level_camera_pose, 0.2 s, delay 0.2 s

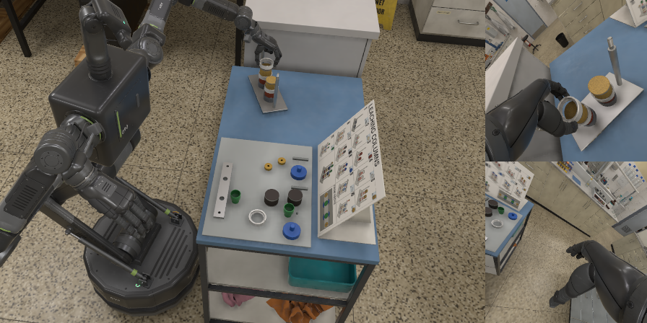R -239 856 563, 0 100 0, 95 0 -32, 96, tips 15 -12 123, 21 106 124, 4 106 125, -13 107 122, -28 104 102. L 140 1147 1539, 0 100 0, -100 0 2, 52, tips 15 -14 125, 24 -81 126, 6 -80 125, -10 -42 56, -22 -42 51. Base. Camera 1283, 3 76 65, 100 -3 0
R440714391500600500595500468096t500500500i500500500m500500500r500500500l500500500 L535787635500600500400500502052t500500500i500500500m500500500r500500500l500500500 B500500500

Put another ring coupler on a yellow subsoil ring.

L535789635499600500400499502038t501486498i499507499m500508499
